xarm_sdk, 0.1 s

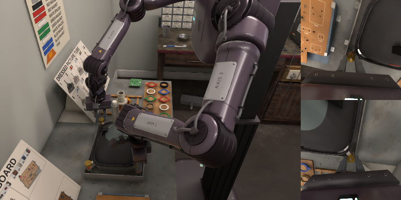R 515 -38 90, 0 -1 -100, 99 16 0, 24. L 336 222 90, -1 -1 -100, 14 -99 1, 24. Base. Camera 322 775 834, -3 -79 -61, -100 3 2
right.set_servo_cartesian([514.9, -38.3, 89.7, -179.9, 0.3, 99.2])
right.set_gripper_position(182)
left.set_servo_cartesian([335.8, 221.9, 90.3, 179.7, 0.4, 7.9])
left.set_gripper_position(182)
base.move(0.0, 0.0, 0.0)

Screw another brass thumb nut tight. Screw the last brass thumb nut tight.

right.set_servo_cartesian([514.5, -38.5, 89.9, -179.8, 0.3, 99.2])
right.set_gripper_position(125)
left.set_servo_cartesian([335.9, 220.6, 90.5, 179.7, 0.5, 7.4])
left.set_gripper_position(105)
base.move(0.0, 0.1, 0.0)
